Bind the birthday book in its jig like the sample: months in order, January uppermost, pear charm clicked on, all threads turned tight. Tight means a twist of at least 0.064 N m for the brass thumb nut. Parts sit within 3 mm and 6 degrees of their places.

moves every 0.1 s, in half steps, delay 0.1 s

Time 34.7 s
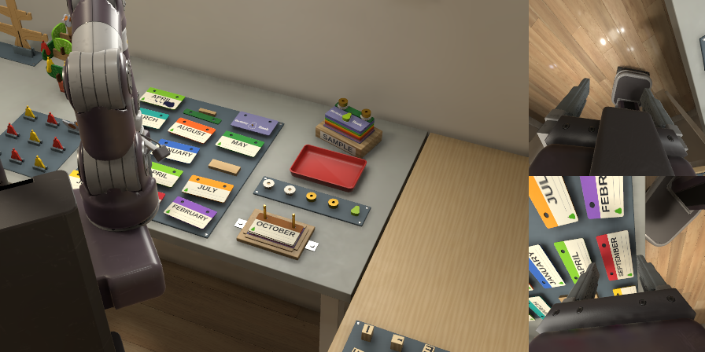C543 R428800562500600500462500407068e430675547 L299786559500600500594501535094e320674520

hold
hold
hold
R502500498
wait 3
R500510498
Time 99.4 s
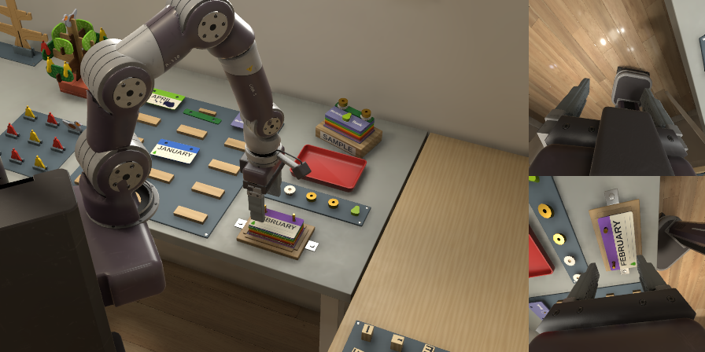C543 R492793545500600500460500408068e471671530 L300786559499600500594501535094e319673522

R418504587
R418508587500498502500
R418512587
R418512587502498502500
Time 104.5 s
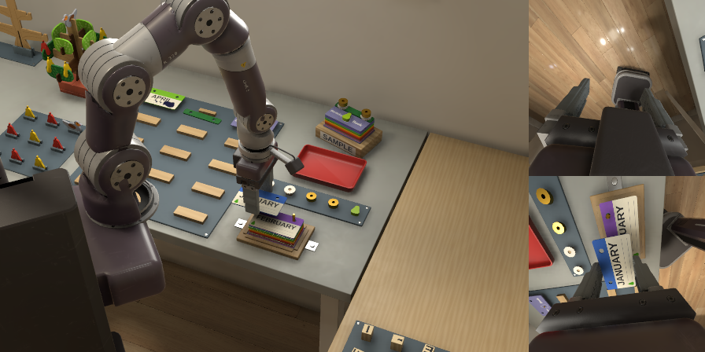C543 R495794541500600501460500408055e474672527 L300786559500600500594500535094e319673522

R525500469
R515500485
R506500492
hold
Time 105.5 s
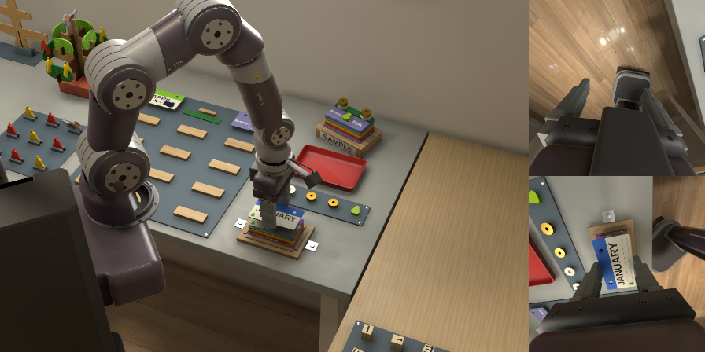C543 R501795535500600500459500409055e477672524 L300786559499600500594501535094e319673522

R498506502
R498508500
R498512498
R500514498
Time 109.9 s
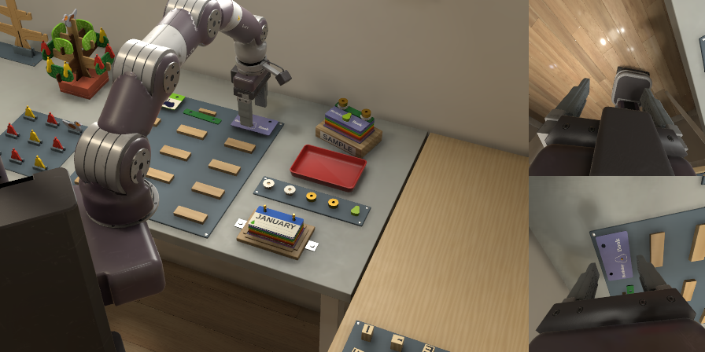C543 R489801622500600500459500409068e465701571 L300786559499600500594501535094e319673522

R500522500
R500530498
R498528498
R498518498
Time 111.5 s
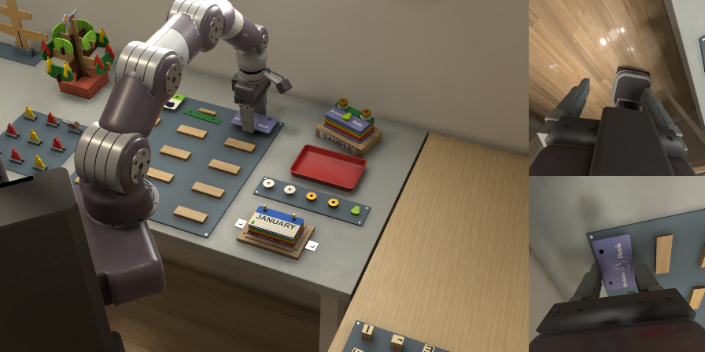C543 R489805621500600501459501409055e466703571 L300786559499600500594501535094e319673522

R507454432
R512464408
R514478393
R515486389
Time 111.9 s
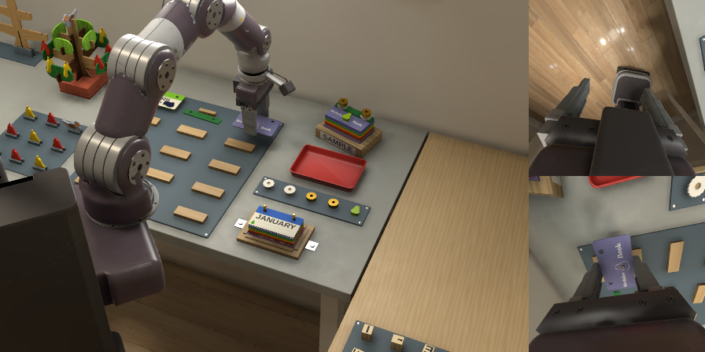C543 R491797604500600501459501409055e467689562 L300786559499600500594501535094e319673522

R515490389
R515490389
R515490389
R515490389
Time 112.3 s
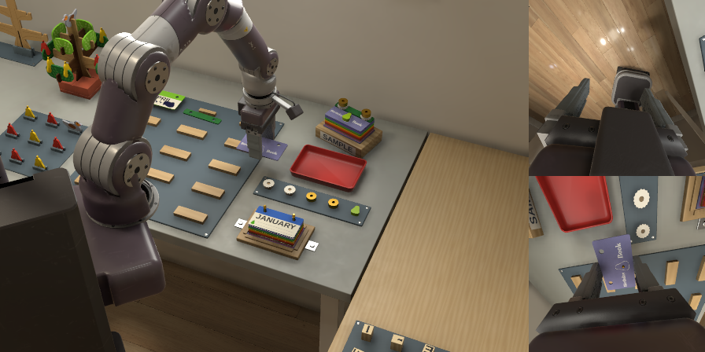C543 R494795582500600501459501409055e470680550 L300786559499600500594501535094e319673522

R515492389
R515492389
R515494387
R515498387
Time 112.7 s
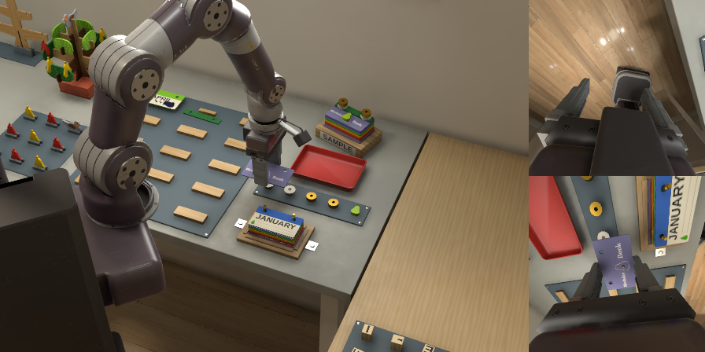C543 R497794559500600501459501409055e473675537 L300786559500600500594501535094e319673522

R515500391496498498500
R512502400
R509502420
R506502446
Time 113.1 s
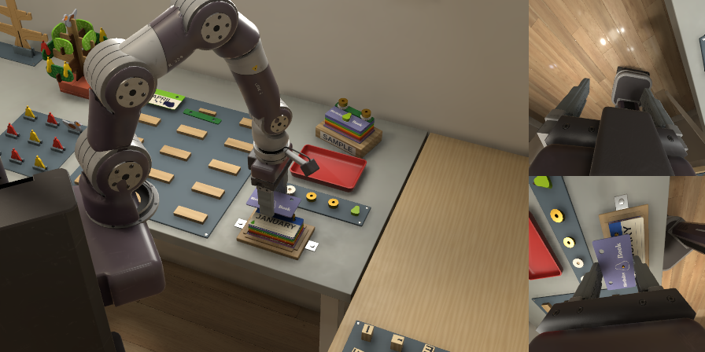C543 R500794540500600501460501408055e476672526 L300786559500600500594501535094e319673522

R503500468
R503500482
hold
hold
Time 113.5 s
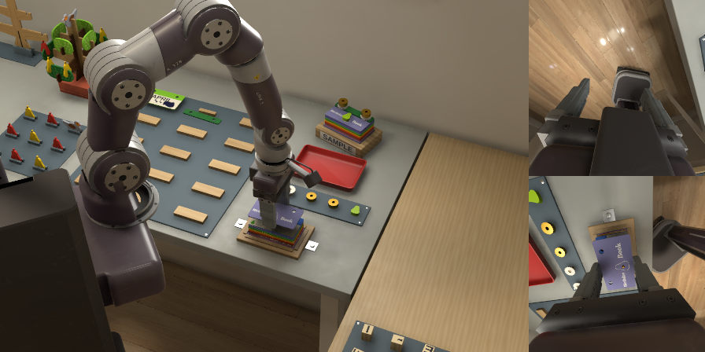C543 R501795535500600500460500408055e476672524 L300786559499600500594501535094e319673522

hold
hold
R498498498
hold
hold
R500498498
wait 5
R498500500
R498504502500502500500
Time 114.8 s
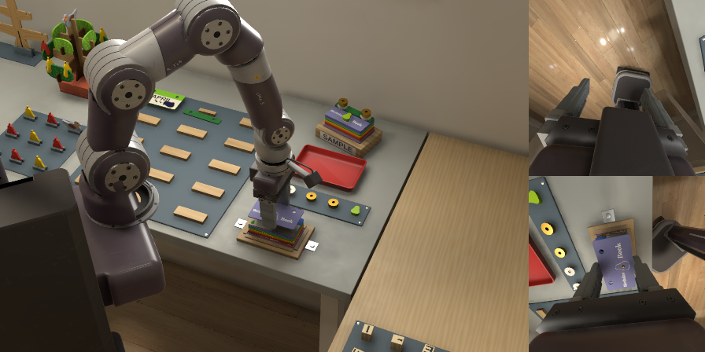C543 R501795536500600500460500408055e476672524 L300786559499600500594501535094e319673522

R498506502
R500508500
R500512498
R500514498
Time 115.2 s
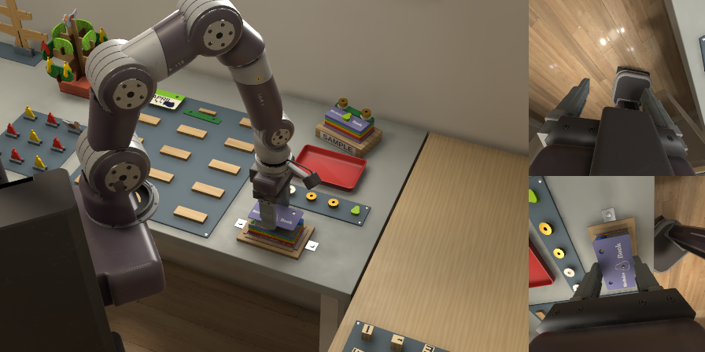C543 R501797536500600500459500409055e478674525 L300786559499600500594501535094e319673522

R500514498
R498514498
R498510498
R500504498
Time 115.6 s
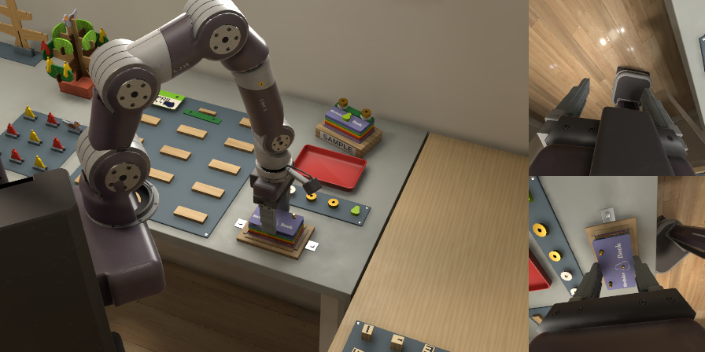C543 R500800536500600500459500409055e479676526 L300786559499600500594501535094e319673522

hold
R500500498
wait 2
R500500498502500500513
hold
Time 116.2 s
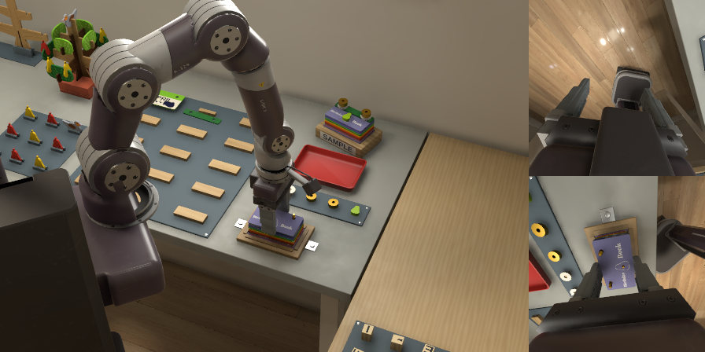C543 R501800536500600500459500409068e480676526 L300786559499600500594501535094e319673522

hold
hold
R498492500
R498480500
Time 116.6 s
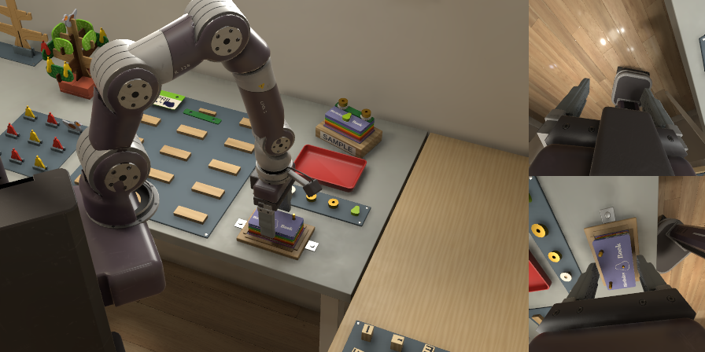C543 R501800536500600500459500409068e479676526 L300786559499600500594501535094e319673522

R491470514500500500464
R478464539
R463470567
R454486586
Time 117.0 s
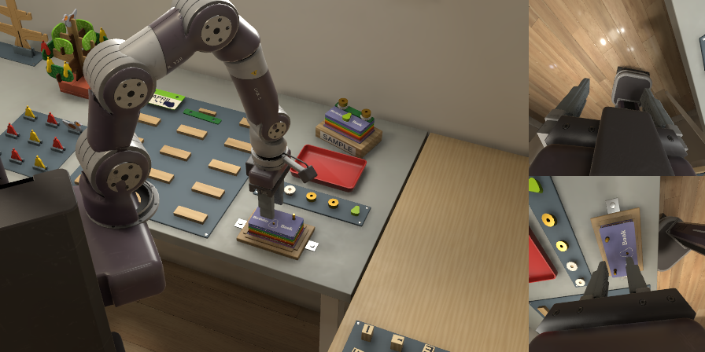C543 R497794544500600500459500409032e473672529 L300786559499600500594501535094e319673522

R448500594500502500500
R448506598
R448506598502502502500
R448508598
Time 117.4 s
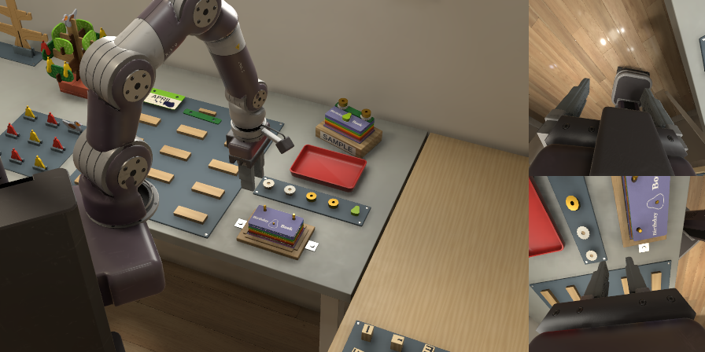C543 R486794564501600499458499409032e466673541 L300786559499600500594501535094e319673522

R448510598504502502500
R446510596
R446510598502502502500
R446510598
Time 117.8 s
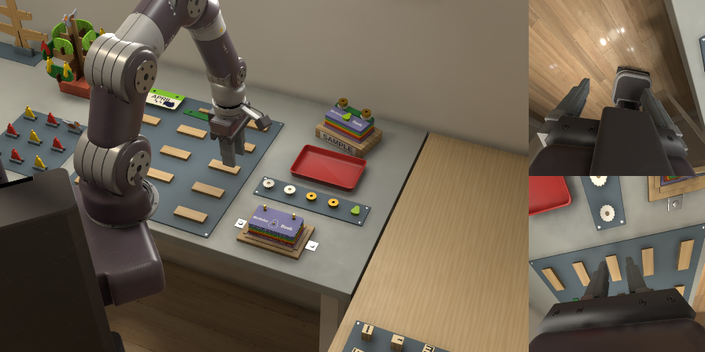C543 R474797586500600499457499410032e460678554 L300786559499600500594501535094e319673522

R448510598502502502500
R448510596
R448510596
R448508598502502500500
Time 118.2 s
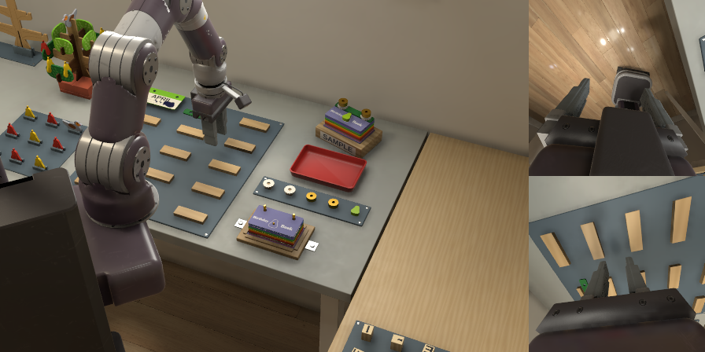C543 R465799604500600499456499410032e453686564 L300786559499600500594501535094e319673522

R448510598
R448510598
R450510592504502502500
R454508584
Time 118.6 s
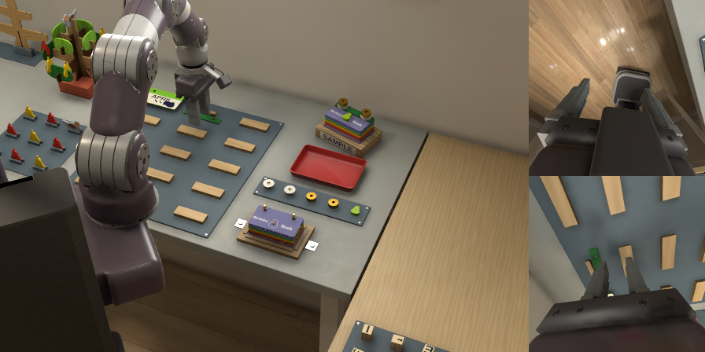C543 R455801624500600499455499411032e446696574 L300786559499600500594501535094e319673522

R463506567
R474504547
R485502525
R494500512
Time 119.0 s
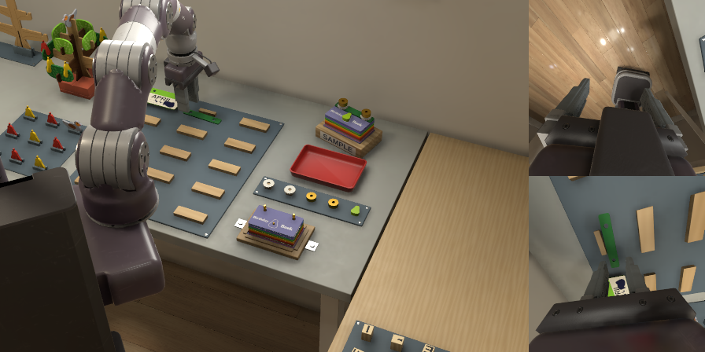C543 R449803635500600500454500411032e443704579 L300786559499600500594501535094e319673522

R498498504
hold
hold
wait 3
R500510498
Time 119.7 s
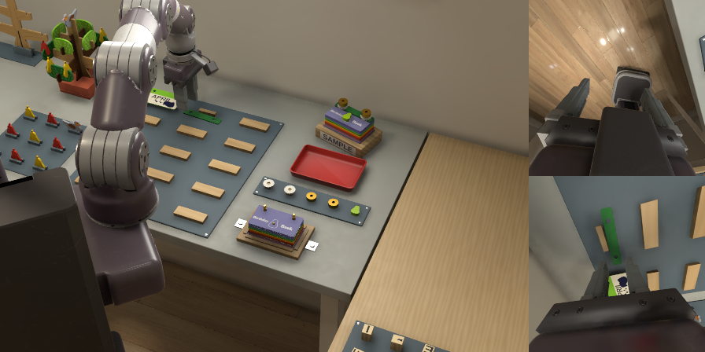C543 R449803636500600500454500411032e443705579 L300786559499600500594501535094e319673522

R500522498
R500530498
R500526500
R500518500
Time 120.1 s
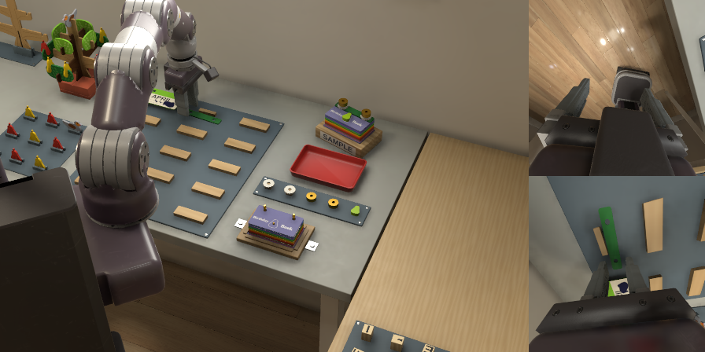C543 R449809636500600500454500411032e443709580 L300786559499600500594501535094e319673522

hold
R500500496
R500498498500500500481
R500498498
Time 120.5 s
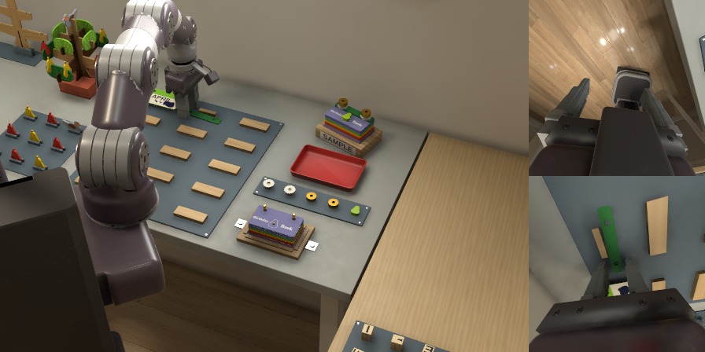C543 R449810636500600500454500411017e443710580 L300786559499600500594501535094e319673522

hold
hold
R500496498500500500494
R500486498
R502470494
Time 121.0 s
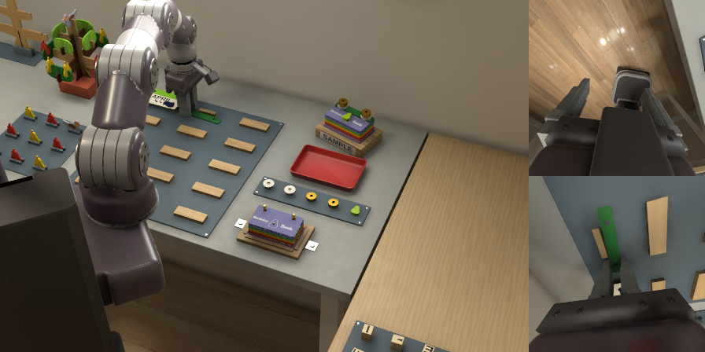C543 R449809636500600500454500411017e443710580 L300786559499600500594501535094e319673522

R509452476
R520442453
R535450425
R546466406
